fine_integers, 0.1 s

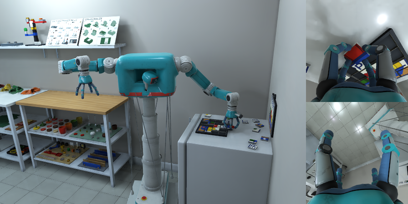R 335 -349 334, 0 0 -100, 0 100 0, 126, tips 0 -73 123, 72 0 123, 0 72 123, -72 0 123. L 155 607 39, 1 0 -100, 97 -24 1, 40, tips 0 25 122, 26 0 123, 0 -28 122, -27 0 122. Base. Camera 1764 307 756, -94 -15 -31, -14 99 -4
33520,-34918,33398,0,-31399,3,12610,0,-7257,12321,7240,0,12327,0,7239,12327,-7240,0,12327,15459,60651,3942,24730,19286,131,3992,0,2532,12235,2643,0,12268,0,-2800,12235,-2690,0,12244,0,0,0

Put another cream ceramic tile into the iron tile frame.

33477,-34939,33385,1,-31408,-9,12610,0,-7253,12323,7235,0,12329,0,7235,12329,-7235,0,12329,12871,55801,3937,24721,19244,69,2524,0,1489,11809,1067,0,11640,0,-1245,11677,-1105,0,11626,-5,1,-2
